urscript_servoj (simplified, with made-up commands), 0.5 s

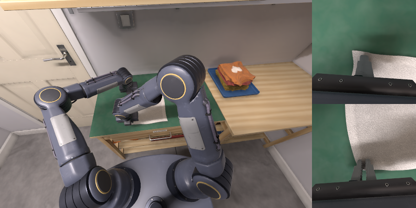R joints -47 52 1 102 -40 39 80, 386 106 817, 23 0 -97, 0 -100 -1, 8. L joints 18 65 55 81 -84 69 55, 606 103 817, 28 0 -96, 0 -100 0, 0. Torso joints 447. Base. Head -7 54. Camera 45 -7 1451, 58 -7 -81, -12 -99 0
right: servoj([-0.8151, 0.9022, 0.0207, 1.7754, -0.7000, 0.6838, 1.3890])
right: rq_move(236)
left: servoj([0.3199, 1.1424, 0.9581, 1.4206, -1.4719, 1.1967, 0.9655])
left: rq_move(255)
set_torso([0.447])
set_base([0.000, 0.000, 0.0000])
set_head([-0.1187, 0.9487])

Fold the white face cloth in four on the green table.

right: servoj([-0.8153, 0.9042, 0.0191, 1.7771, -0.7002, 0.6877, 1.3885])
right: rq_move(244)
left: servoj([0.3205, 1.1311, 0.9734, 1.4002, -1.4315, 1.2196, 0.9274])
left: rq_move(209)
set_base([0.000, 0.000, -0.0001])
